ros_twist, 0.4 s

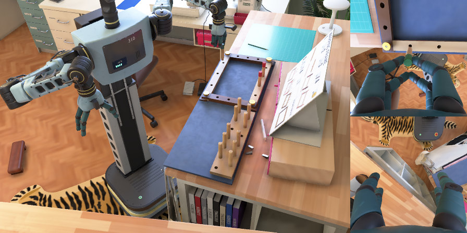R 400 -300 1218, 0 0 -100, 0 100 0, 112, tips 19 -66 131, 19 66 131, -19 66 131, -19 -66 131. L 166 507 1059, -2 4 -100, 49 -87 -5, 9, tips 18 12 129, 19 -13 130, -19 -4 127, -19 5 127. Base. Camera 1310 -572 2049, -61 40 -69, 62 78 -9

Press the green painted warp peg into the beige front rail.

right_twist: {linear: {x: 0.000, y: 0.000, z: 0.000}, angular: {x: 0.00, y: 0.00, z: 0.00}}
right_gripper: {position: 0.112}
right_thumb: {thumb_x: 0.000, thumb_y: 0.000, thumb_z: 0.000}
right_index: {index_x: 0.000, index_y: 0.000, index_z: 0.000}
right_middle: {middle_x: 0.000, middle_y: 0.000, middle_z: 0.000}
right_ring: {ring_x: 0.000, ring_y: 0.000, ring_z: 0.000}
left_twist: {linear: {x: 0.007, y: 0.003, z: -0.020}, angular: {x: 0.00, y: 0.00, z: 0.00}}
left_gripper: {position: 0.000}
left_thumb: {thumb_x: 0.000, thumb_y: 0.000, thumb_z: 0.000}
left_index: {index_x: 0.000, index_y: 0.000, index_z: 0.000}
left_middle: {middle_x: 0.000, middle_y: 0.000, middle_z: 0.000}
left_ring: {ring_x: 0.000, ring_y: 0.000, ring_z: 0.000}
cmd_vel: {linear: {x: 0.000, y: 0.000}, angular: {z: 0.000}}
